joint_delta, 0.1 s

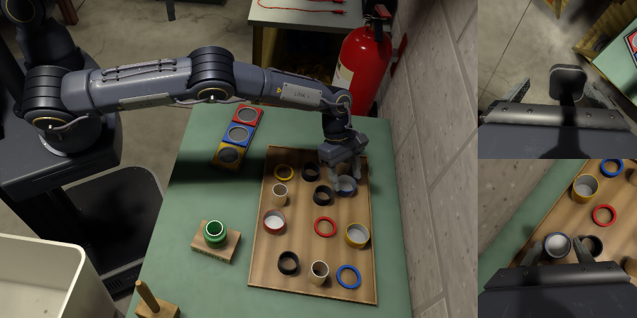R joints 20 72 -1 37 -53 59 -93, 652 -515 52, 5 -50 -87, -99 -11 0, 62. L joints -18 21 -5 108 -21 58 26, 416 158 243, 0 0 -100, 0 -100 0, 110. Torso joints 522. Base. Camera 168 -881 870, 25 54 -80, 90 -43 -1

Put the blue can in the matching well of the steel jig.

R503514498491499493503500 B500500500
